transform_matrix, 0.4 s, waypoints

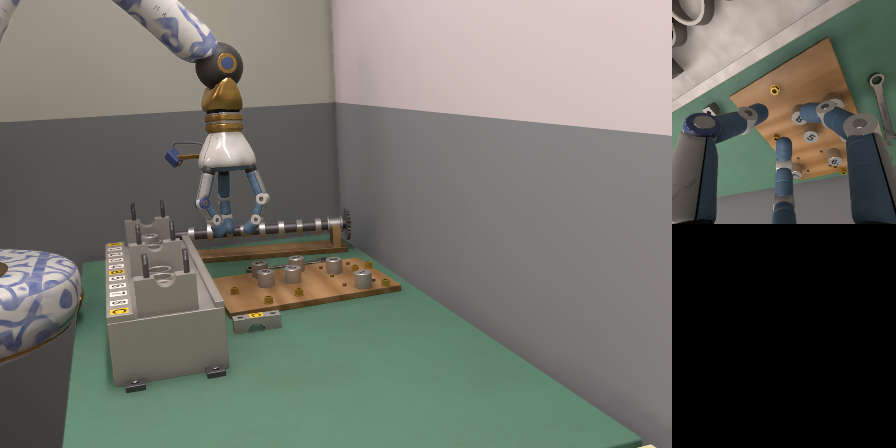R 465 49 115, -2 -13 -99, 85 52 -8, 36, tips 0 -26 146, 23 13 146, -23 13 146. Base. Camera 306 -1027 353, 29 93 -22, 95 -30 -4
matrix: -0.531 0.847 -0.016 0.465 0.842 0.525 -0.127 0.049 -0.099 -0.081 -0.992 0.115; gripper: 0.036; thumb: 0.000 -0.026 0.146; index: 0.023 0.013 0.146; middle: -0.023 0.013 0.146
base: 0.000 0.000 0.000

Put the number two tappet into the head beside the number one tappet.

matrix: -0.549 0.836 -0.001 0.571 0.836 0.549 -0.003 0.099 -0.002 -0.003 -1.000 0.069; middle: -0.022 0.014 0.146
